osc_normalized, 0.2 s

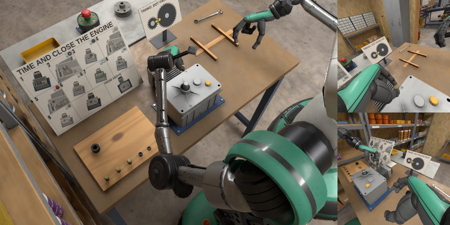R 428 -250 1107, -25 52 -82, 91 42 -1, 57, tips 15 11 124, 24 82 125, 6 83 126, -10 40 66, -22 39 59. L 517 -11 1068, -18 -38 -91, -87 50 -4, 2, tips 15 -35 124, 16 -58 126, 7 -45 62, -11 -42 56, -22 -42 51. Base. Camera 5 471 1926, 39 -32 -87, -63 -78 0

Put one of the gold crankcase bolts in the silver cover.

[0.000, 0.000, 0.000, 0.000, 0.000, 0.000, -0.19, 0.000, 0.000, 0.000, 0.000, 0.000, 0.000, 0.000, 0.000, 0.000, 0.000, 0.000, 0.000, 0.000, 0.000, 0.000, 0.013, -0.260, -0.011, 0.000, 0.000, 0.000, 0.99, 0.000, 0.000, 0.000, 0.000, 0.000, 0.000, 0.000, 0.000, 0.000, 0.000, 0.000, 0.000, 0.000, 0.000, 0.000, 0.000, 0.000, 0.000]
